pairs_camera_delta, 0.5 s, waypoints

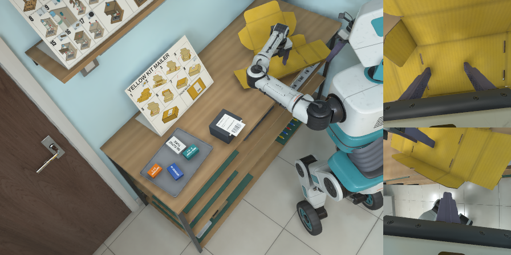R 686 -343 1693, -36 64 68, 77 -22 60, 0. L 445 -328 1798, 12 47 88, 93 -37 7, 91. Base. Camera 1400, -15 -54 -83

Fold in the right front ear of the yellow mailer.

R: position x=+8 y=+10 z=+47 rotation rx=-6.8 ry=+3.1 rz=+12.1 grip=+1 | L: position x=+2 y=+6 z=+10 rotation rx=-0.1 ry=-0.1 rz=+0.1 grip=+1 | base forward=+0 left=+0 turn_left=+0.0
